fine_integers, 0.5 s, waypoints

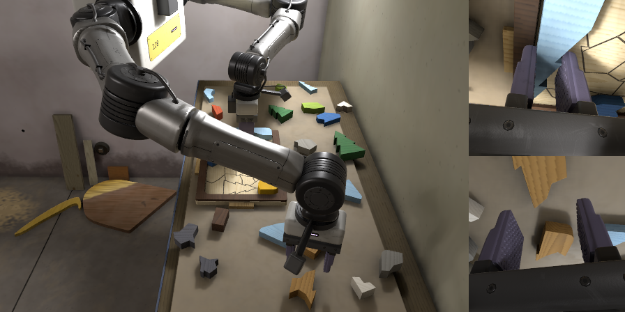R 608 -533 73, 0 0 -100, -100 -3 0, 54. L 378 -150 57, 0 0 -100, 29 -96 0, 22. Base. Camera 622 -1013 653, -24 75 -61, 95 30 0
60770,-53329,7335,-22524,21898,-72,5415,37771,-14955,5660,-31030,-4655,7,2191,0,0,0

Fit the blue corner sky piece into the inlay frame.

60804,-57962,5926,-22523,21899,-68,5415,37931,-14764,4711,-31048,-4524,14,1568,4,7,0
